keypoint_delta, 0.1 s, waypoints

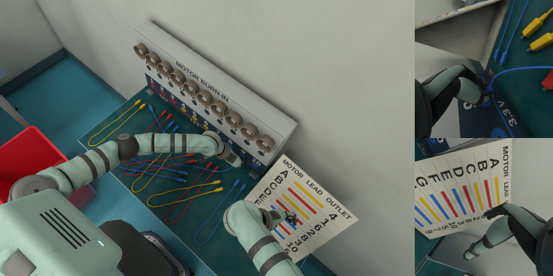R 238 791 104, 36 82 -45, 78 0 62, 81, tips 13 -10 103, 18 89 104, 3 90 105. L 163 1011 413, 33 85 40, -76 -1 65, 1, tips 15 -29 104, 14 -48 105, 5 -38 53. Base. Camera 1075, 3 89 45, 100 -4 0

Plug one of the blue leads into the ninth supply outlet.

R499499499501501500501501500t500500500i500500500 L498500497504499497497499503t500479492i504522489m500500500 B500500500
